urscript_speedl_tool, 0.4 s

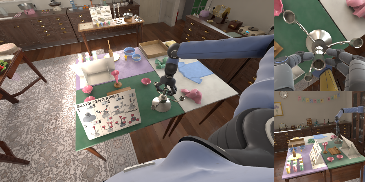R 213 704 581, 1 100 1, 91 -1 -41, 34, tips 0 -29 159, 15 28 160, -15 28 161. Base. Head -24 49. Camera 877, -1 76 65, 100 2 0

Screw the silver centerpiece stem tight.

speedl(in_tool([0.004, -0.002, 0.001, 0.00, -0.01, -1.78]), a=5)
rq_move(199)
set_thumb([0.000, 0.000, 0.000])
set_index([0.000, 0.000, 0.000])
set_middle([0.000, 0.000, 0.000])
set_base([0.000, 0.000, 0.000])
set_head([0.00, 0.00])
